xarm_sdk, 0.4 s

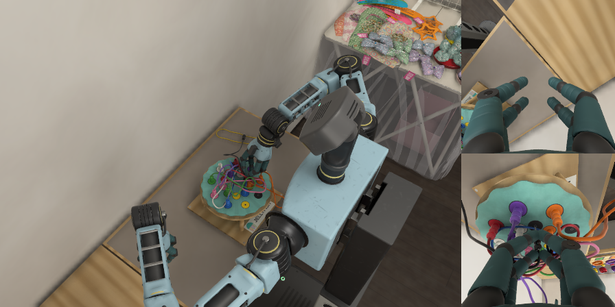R 346 -98 166, 13 41 -90, -95 31 0, 0, tips 19 -4 131, 19 5 133, -19 9 133, -19 -7 132. L 363 337 230, 0 0 -100, 68 73 0, 30, tips 18 23 131, 19 -23 131, -19 -23 131, -19 23 131. Base. Camera -99 628 1360, 36 -50 -79, -81 -59 0
right.set_servo_cartesian([345.7, -98.0, 165.6, 179.8, 25.4, -107.9])
right.set_gripper_position(0)
right.move_thumb(18.6, -4.3, 131.4)
right.move_index(18.6, 5.1, 132.8)
right.move_middle(-18.6, 8.9, 132.9)
right.move_ring(-18.6, -7.2, 132.5)
left.set_servo_cartesian([362.6, 336.5, 230.3, 180.0, -0.1, 137.1])
left.set_gripper_position(225)
left.move_thumb(18.3, 22.9, 131.0)
left.move_index(18.6, -22.9, 130.9)
left.move_middle(-18.6, -23.3, 130.8)
left.move_ring(-18.6, 23.2, 131.4)
base.move(0.0, 0.0, 0.0)

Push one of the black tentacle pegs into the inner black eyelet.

right.set_servo_cartesian([348.4, -91.8, 168.3, 180.0, 25.5, -107.9])
right.set_gripper_position(1)
right.move_thumb(18.6, 18.4, 118.1)
right.move_index(18.6, -30.2, 108.1)
right.move_middle(-18.6, -26.5, 109.0)
right.move_ring(-18.6, 27.2, 108.7)
left.set_servo_cartesian([362.9, 337.2, 230.1, 180.0, -0.1, 137.1])
left.move_index(18.6, -23.1, 130.9)
left.move_middle(-18.6, -23.4, 130.7)
left.move_ring(-18.6, 23.3, 131.3)
